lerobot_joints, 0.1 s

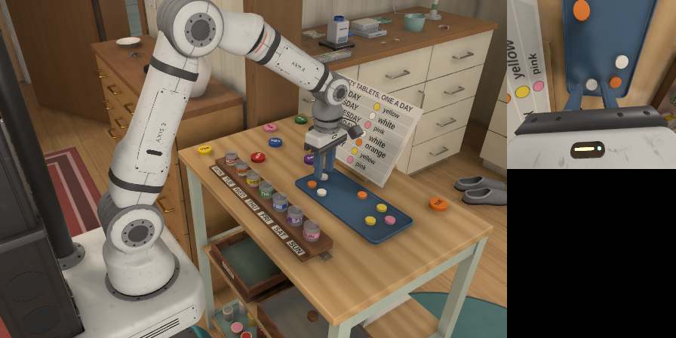R joints 4 20 106 0 54 76, 551 -38 29, 0 -1 -100, -98 -18 0, 34. Torso joints 319. Base. Camera -87 -713 627, 45 71 -54, 84 -54 -2
{"j1.pos": 4.3, "j2.pos": 19.7, "j3.pos": 106.3, "j4.pos": -0.4, "j5.pos": 54.0, "j6.pos": 75.6, "grip.pos": 31, "t1.pos": 318.5, "forward.pos": 0.0, "left.pos": 0.0, "turn_left.pos": 0.0}

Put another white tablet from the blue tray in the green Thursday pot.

{"j1.pos": 4.4, "j2.pos": 20.2, "j3.pos": 106.9, "j4.pos": -0.4, "j5.pos": 52.8, "j6.pos": 75.5, "grip.pos": 31, "t1.pos": 318.6, "forward.pos": 0.0, "left.pos": 0.0, "turn_left.pos": 0.0}
